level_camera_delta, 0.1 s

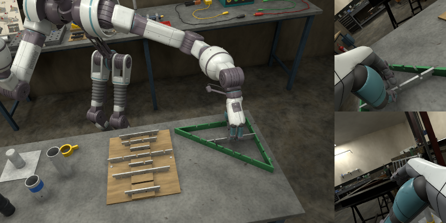R -747 403 798, 62 41 -67, -55 -38 -74, 119, tips 21 -14 152, 30 130 154, 6 130 155. L 218 849 742, 1 100 -4, -16 4 99, 12, tips 21 -42 152, 34 -74 154, 9 -74 154. Base. Camera 890, -6 68 73, 100 8 0

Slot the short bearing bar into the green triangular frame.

R500500500 L476482500500501500501t500500501i500500500m500500500
